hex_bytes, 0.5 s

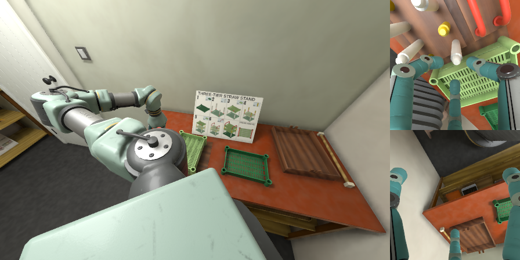R 430 376 -56, 0 100 0, -38 0 92, 142, tips 0 -82 147, 71 41 147, -71 41 147. L -188 535 489, 0 100 0, 25 0 97, 40, tips 0 28 147, 24 -14 146, -24 -14 146. Base. Head 67 46. Camera 697, 0 71 70, 100 0 0

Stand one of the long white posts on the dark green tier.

8008008008008008000008008008008008008008008008007EF811A3F800800800B80800800800800800800800800800800800800800800
